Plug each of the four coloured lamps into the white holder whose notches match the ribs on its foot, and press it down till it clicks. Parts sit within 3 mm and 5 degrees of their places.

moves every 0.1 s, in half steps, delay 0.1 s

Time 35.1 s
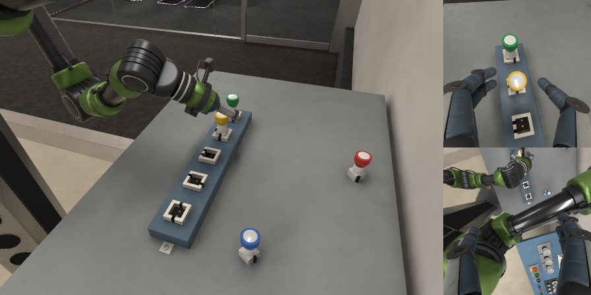C542 R446489346510599503585493448126t500425646i512574647m488574647e503502330 L498600395537573557583502444070t500545645i512457646m488457647e405604418

L559484616501520498500
L565494623501524498500
L565500625501526498500
L567502624503528495500
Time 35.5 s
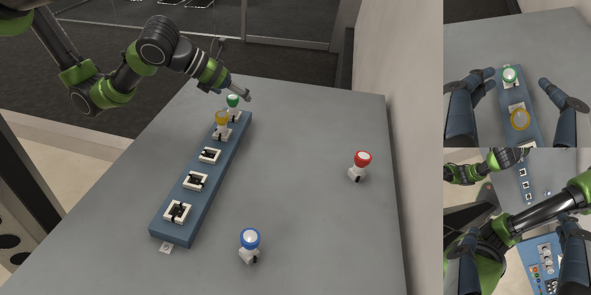C542 R446489346510599503585493448126t500425646i512574647m488574647e503502330 L507596411543573553576502436072t500545646i512456647m488456647e407605425

L565502625503528495500
L565504625503530495500
L565502625501530496500
L566502627501532496500
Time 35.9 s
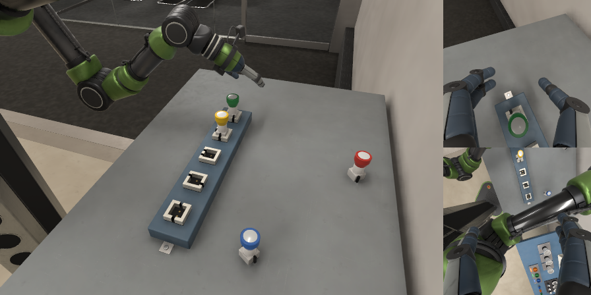C542 R446489346510599503585493448126t500425646i512574647m488574647e503502330 L519597431552571547565502424072t500545646i512456647m488456647e409606435

L566502627501532496500
L566502627501532496500
L565502625501532496500
L565502625501530496500
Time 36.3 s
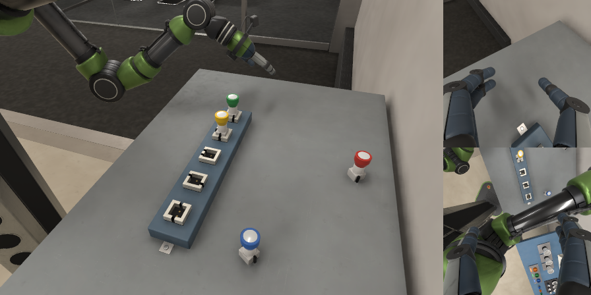C542 R446489346510599503585493448126t500425646i512574647m488574647e503502330 L531597451561570537550501414072t500545646i512456647m488456647e414604445

L565502625501530496500
L566502627501528496500
L568502626501528496500
L565502625501526496500
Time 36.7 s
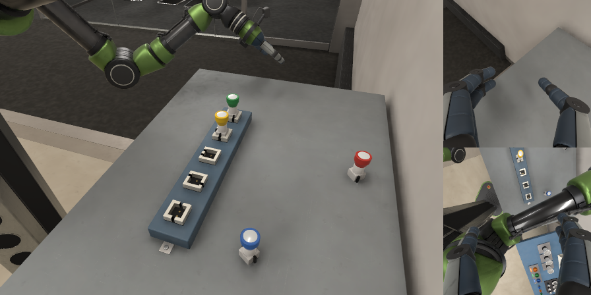C542 R446489346510599503585493448126t500425646i512574647m488574647e503502329 L542598472568568526535501406072t500545646i512456647m488456647e423598456

L561502618501522496500
L556500607501518496500
L542500581499512498500
L529498556499508498500
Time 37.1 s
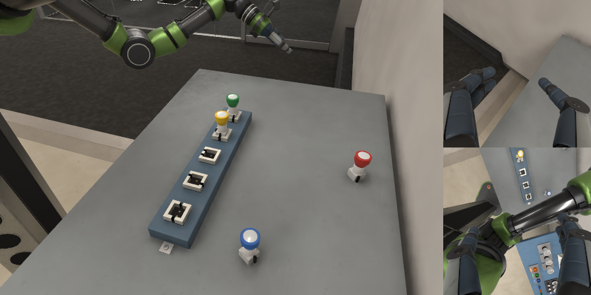C542 R446489346510599503585493448126t500425646i512574647m488574647e503502329 L553599491572567517522501402072t500545646i512456647m488456647e432588468

L513498532
hold
hold
hold
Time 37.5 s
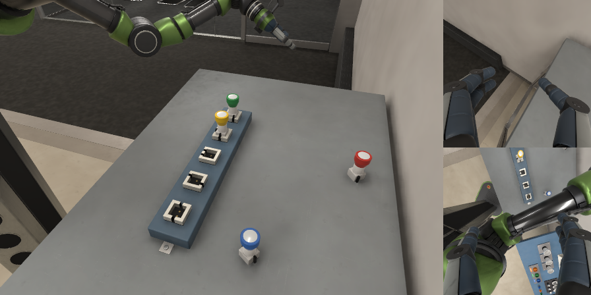C542 R446489346510599503585493448126t500425646i512574647m488574647e503502329 L557599499573566514518500402072t500545646i512456647m488456647e436582473

hold
B500500497
B498502489
B496504477
B494506464
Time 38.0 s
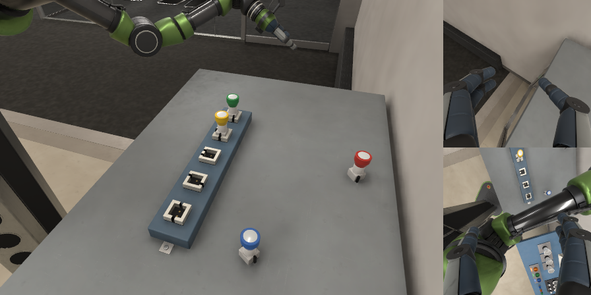C542 R445489346510599502584493447126t500425646i512574647m488574647e502502328 L559599497574566513517500401072t500545646i512456647m488456647e437582473

B492508453
B490510443
L498498499 B490511435
B489512429
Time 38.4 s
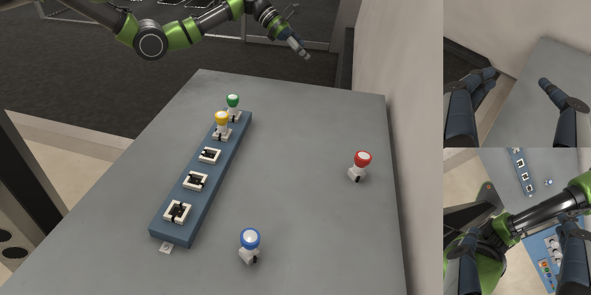C542 R437489339511599501578493438126t500425646i512574647m488574647e489502313 L566599477575566505506500400072t500545646i512456647m488456647e444582465

B488513425
B488513423
B488513423
B488513425
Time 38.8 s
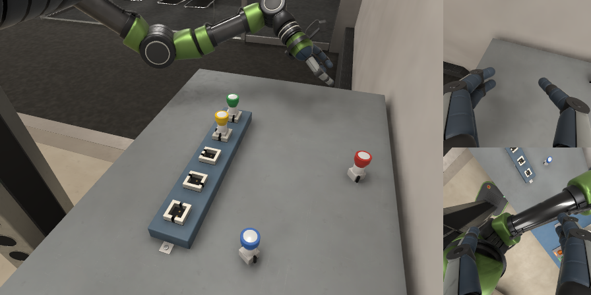C542 R419489330511599499563493423126t500425646i512574647m488574647e464502293 L575599436574566489485500401072t500545646i512456647m488456647e454582451

B489512430
B490511436
B491509445
B492507454
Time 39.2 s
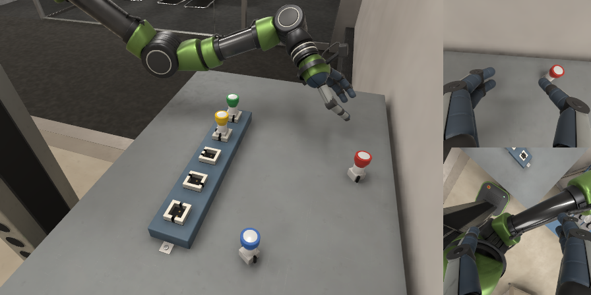C542 R398489325510599497543493410126t500425646i512574647m488574647e436502279 L574599391569566471462500408072t500545646i512456647m488456647e460582436

L499498502 B494506466
B496504478
B499502490
hold
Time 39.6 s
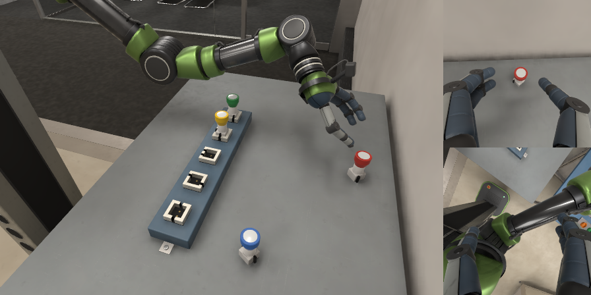C542 R387489324510599496533493406126t500425646i512574647m488574647e421502275 L570599370566566464452500412072t500545646i512456647m488456647e461582428

hold
hold
hold
hold
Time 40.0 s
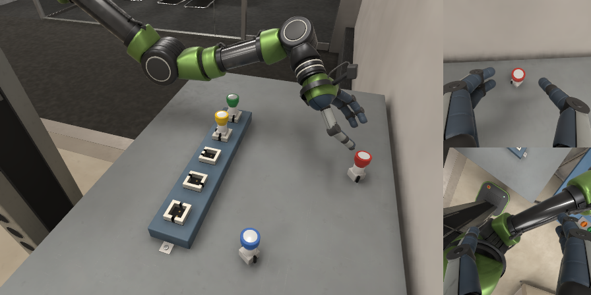C542 R388489324509599496532493406126t500425646i512574647m488574647e421502275 L571599370565566464451500413072t500545646i512456647m488456647e461582428

hold
hold
hold
hold
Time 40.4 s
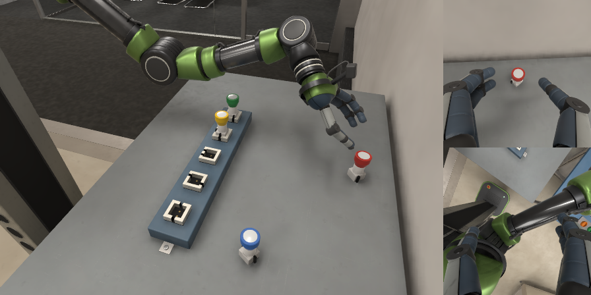C542 R387489324510599495532492406126t500425646i512574647m488574647e421502275 L570599370565566464451500413072t500545646i512456647m488456647e461582428

hold
hold
L498504501t500495500i500505500m500505500
L501512498
L506524492t500495500i500505500m500505500
